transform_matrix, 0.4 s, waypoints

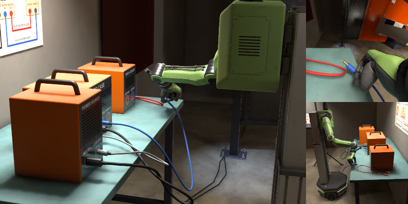R 404 -687 34, 22 -27 -94, -61 -78 8, 0, tips 18 35 106, 19 53 109, 7 45 63, -10 43 56. Base. Camera 39 1274 588, 21 -94 -27, -98 -22 1
matrix: 0.757 -0.615 0.223 0.404 -0.557 -0.785 -0.272 -0.687 0.342 0.082 -0.936 0.034; gripper: 0.000; thumb: 0.018 0.035 0.106; index: 0.019 0.053 0.109; middle: 0.007 0.045 0.063; ring: -0.010 0.043 0.056
base: 0.000 0.000 0.000

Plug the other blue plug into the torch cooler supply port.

matrix: 0.880 -0.359 0.311 0.455 -0.311 -0.930 -0.196 -0.687 0.359 0.076 -0.930 0.030; thumb: 0.019 0.048 0.099; index: 0.022 0.040 0.100
